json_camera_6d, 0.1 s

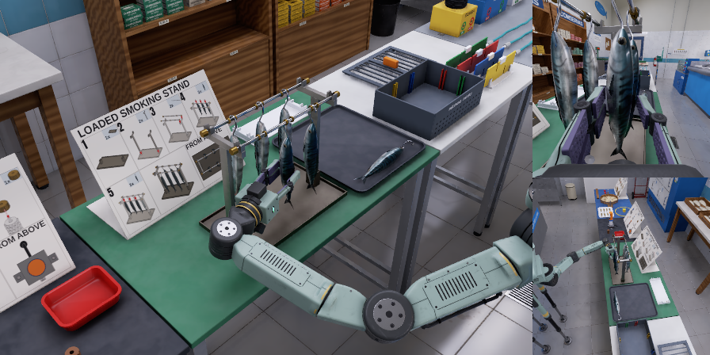R 43 -8 1289, 53 -56 64, 85 29 -44, 45. Base. Camera 947, -2 -79 -61
{"arm": {"position": [0.043, -0.008, 1.289], "rotation": [-0.062, -0.775, -0.628, 0.846, 0.293, -0.445], "gripper": 0.045}, "base": [0.000, 0.000, 0.000]}

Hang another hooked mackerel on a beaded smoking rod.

{"arm": {"position": [0.044, -0.009, 1.288], "rotation": [-0.063, -0.776, -0.628, 0.846, 0.292, -0.445], "gripper": 0.052}, "base": [0.000, 0.000, 0.000]}
